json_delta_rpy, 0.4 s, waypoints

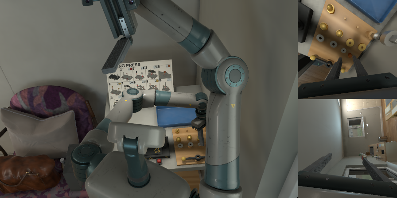R -2 -7 1903, -93 -35 8, 1 -25 -97, 128. L 656 -4 925, -7 -17 -98, 94 -33 -1, 44. Base. Camera -316 -307 2119, 63 41 -66, 49 -87 -7

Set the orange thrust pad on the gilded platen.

{"right": {"position": {"x": -1.2, "y": 0.8, "z": 0.1}}, "left": {"position": {"x": 9.3, "y": -5.8, "z": -15.9}, "rotation": {"roll": -0.3, "pitch": -0.6, "yaw": 1.3}}, "base": {"forward": -0.3, "left": -0.6, "turn_left": -0.1}}
